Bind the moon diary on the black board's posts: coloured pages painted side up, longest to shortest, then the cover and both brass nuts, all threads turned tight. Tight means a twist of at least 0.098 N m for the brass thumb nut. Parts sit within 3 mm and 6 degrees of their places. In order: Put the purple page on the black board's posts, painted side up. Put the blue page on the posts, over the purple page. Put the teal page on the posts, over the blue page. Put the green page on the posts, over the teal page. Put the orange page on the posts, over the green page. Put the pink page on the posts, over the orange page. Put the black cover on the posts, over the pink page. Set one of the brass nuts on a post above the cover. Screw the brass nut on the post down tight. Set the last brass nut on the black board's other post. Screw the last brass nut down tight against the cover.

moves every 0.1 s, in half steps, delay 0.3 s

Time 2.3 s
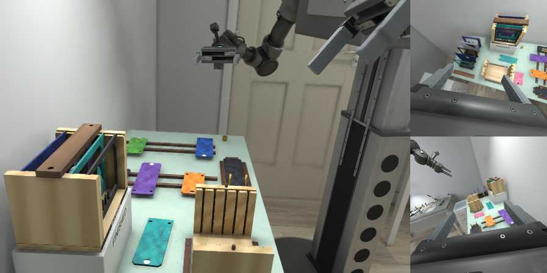C522 R507542500484507401402508516110e563555606 L538517354438573471490529595110e631444345

R500522500e500522500 L500522500e500522500
R500534500e500534500 L500536500e500536500
R500546500e502542500 L500546500e500544498
R500552500e504544499 L500552500e499552496
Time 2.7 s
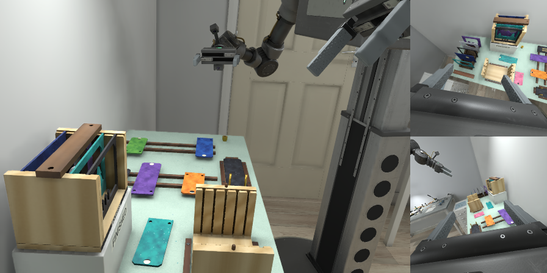C522 R507544500484507401402508516110e563557606 L538520354438573471490529595110e631446345

R500548500e502542500 L500546500e500546498
R500542500e500542500 L500542500e500542500
R500542500e500542500 L500542500e500542500
R500540502e500542500 L500540500e500540500
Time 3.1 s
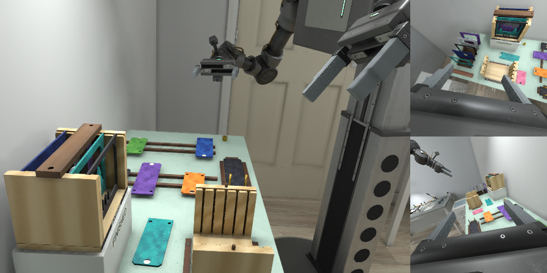C522 R507555500484507401402508516110e564566606 L538530354438573471490529595110e631457344

R500540500e500542500 L500540500e500540502
R500540500e500542500 L500542500e500542500
R500540500e500542500 L500542500e500542500
R500540500e500542500 L500540500e500540500
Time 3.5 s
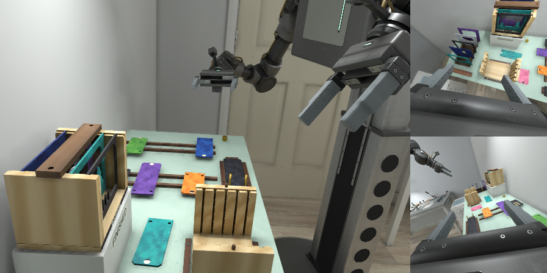C522 R507563500484507401402508516110e564575606 L538539354438573471490529595110e631465344

R500540500e498542500 L500538500e500540502
R500542500e498542500 L500540502e500540502
R500536500e496542501 L500534502e503536503
R500524500e496534501 L500524500e503526503
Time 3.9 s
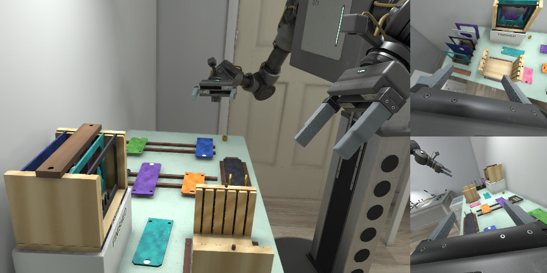C522 R507572500484507401402508516110e564584606 L538548354438573471490529595110e631474344

hold
hold
hold
hold
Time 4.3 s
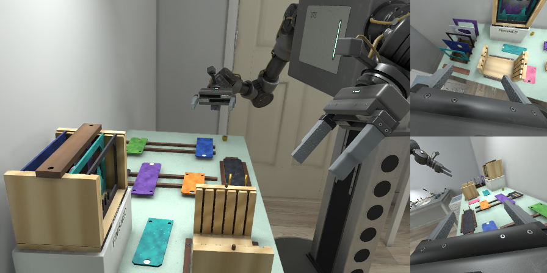C522 R506577500484507401402508516110e563590606 L538553354438573471490529595110e631480345

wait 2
R500500498
R498498490498498499500
R497496478497496495500e479502489
R493496465494494493500e467500483
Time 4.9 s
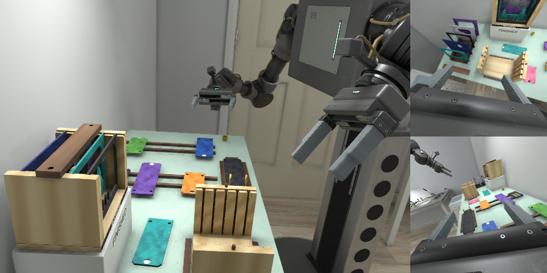C522 R507577500484507401402508516110e563590606 L538553354438573471490529595110e631480345

R493494452494492491500e457500477
R494492442493490489500e449500469
R496492431493486489500e440496463
R495490421495484489500e430492457
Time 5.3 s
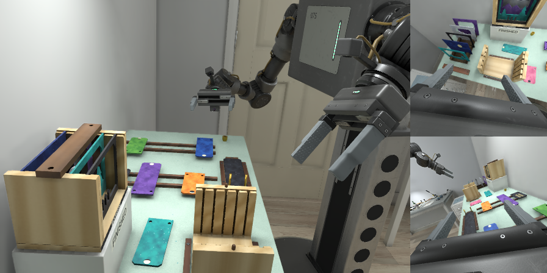C522 R506576494488504401401512512110e557591602 L538553354438573471490529595110e631480345

R498492414497484488500e423486453
R503496409501482487500e416478450
R506500406505480486500e411468446
R508506407508480490500e408458444
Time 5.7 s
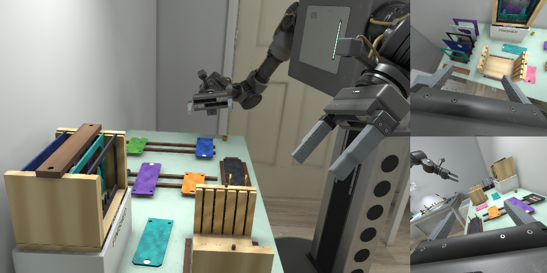C522 R505574478499501400402520502110e542589593 L538553354438573471490529595110e631480345

R509514409513482493500e408450442
R506522416517482494500e410440442
R502530425522484497500e412430441
R493538438525488502500e416422444
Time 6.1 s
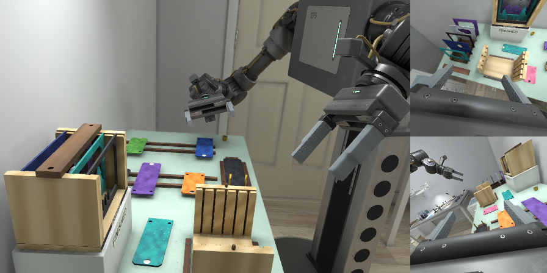C522 R506575459513504401405528489110e523581581 L538553354438573471490529595110e631480345

R484544450528490506500e423414447
R471546464529494509500e430408449
R456546478530498513500e439406453
R440544492530500515500e448406457
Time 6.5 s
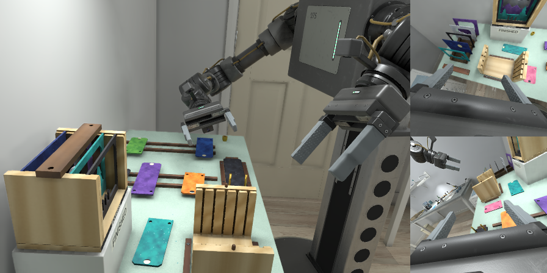C522 R506582443524519405407531483110e506565569 L538553354438573471490529595110e631480345

R428536501529502518500e457408459
R420528509526506521500e465410467
R417518516524506521500e472414470
R416508520521506520500e480420476
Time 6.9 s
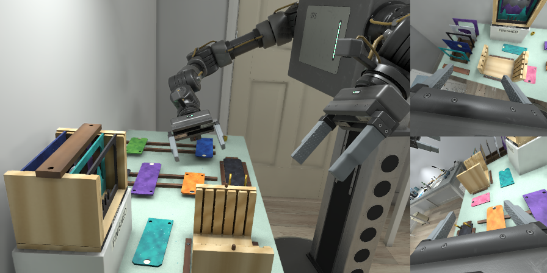C522 R496592439523542412404526488110e495545559 L538553354438573471490529595110e631480345

R421500521517508519500e485432481
R429496521514508517500e490440486
R443492518512506514500e492452485
R458492514509504510500e496466491
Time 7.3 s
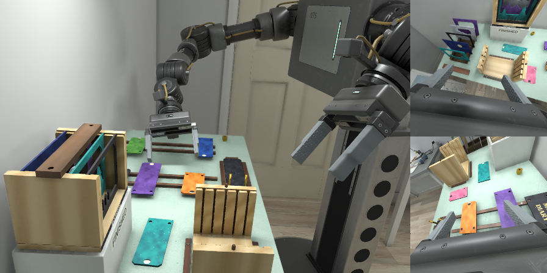C522 R478595442512558419401513495110e490529554 L538553354438573471490529595110e631480345

R474496511e496482493
R487496505503502503500
hold
R500498500500500500500
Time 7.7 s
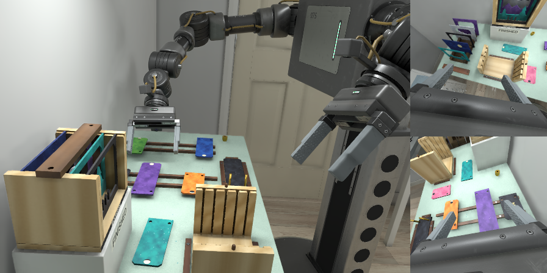C522 R467594446503564423400504499110e489521551 L538553354438573471490529595110e631480345

hold
R500502500500500500460
R500512500500500500460
R500528500500500500460
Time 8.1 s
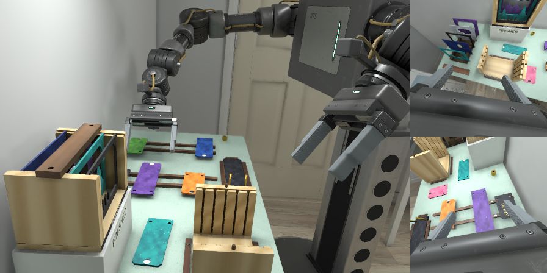C522 R466593446502565424400503500110e489521551 L538553354438573471490529595110e631480345

R502538500500500500471
R502536500
R500524500
hold
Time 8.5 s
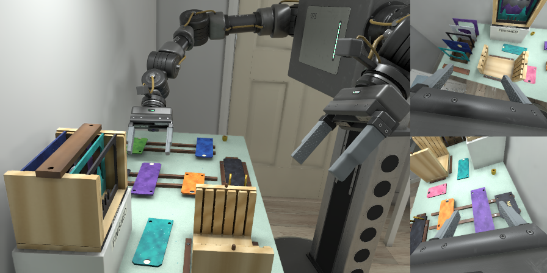C522 R466597446502565424400503500074e489524550 L538553354438573471490529595110e631480345

hold
hold
hold
hold
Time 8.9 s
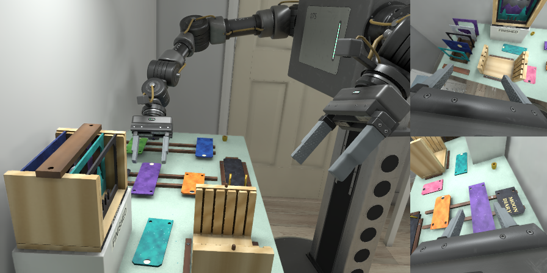C522 R466601446502565424400503500067e490526550 L538553354438573471490529595110e631480345

hold
R500516500498500500497
R500534500499500502500
R500538500
R500530498500500502497
R500516498
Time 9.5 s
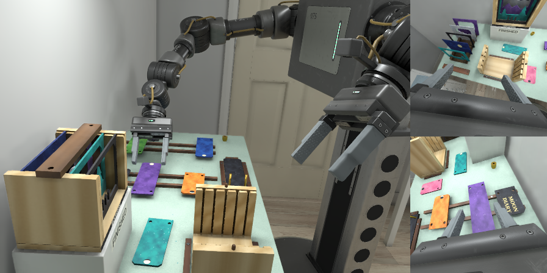C522 R466605446502564423400503500064e490529549 L538553354438573471490529595110e631480345

R502506500
hold
R500504502500500500497
hold
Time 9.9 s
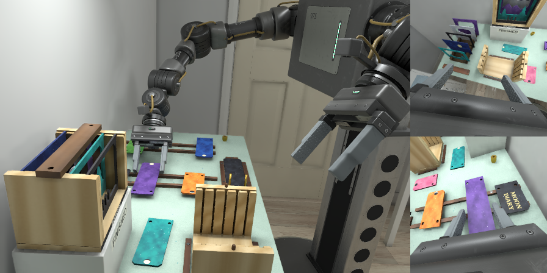C522 R466609446501564423400501500061e491532548 L538553354438573471490529595110e631480345

R502502501500500498497
hold
R502502500502500500497
R502504500502500500500
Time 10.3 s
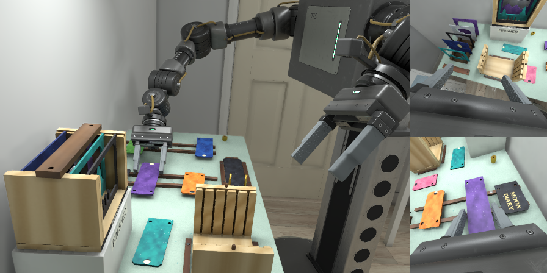C522 R465609446501564423400501500055e491532548 L538553354438573471490529595110e631480345

hold
hold
L500500500
hold
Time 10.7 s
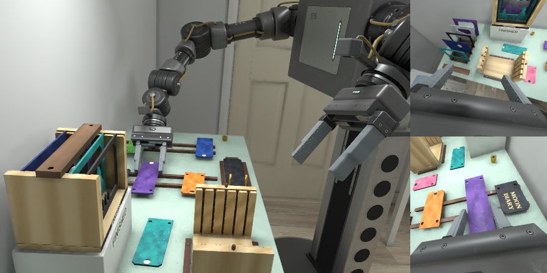C522 R466609446501564423400501500053e491532548 L538553354438573471490529595110e631480345

R500500500
R502482501
R509460504
R537446516
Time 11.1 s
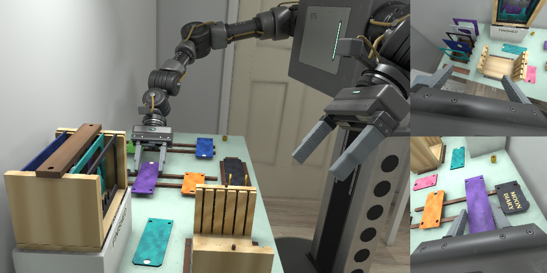C522 R466609446501564423400501500053e491532548 L538553354438573471490529595110e631480345

R569450531
R594468541
R608486546
R612498547e503500553
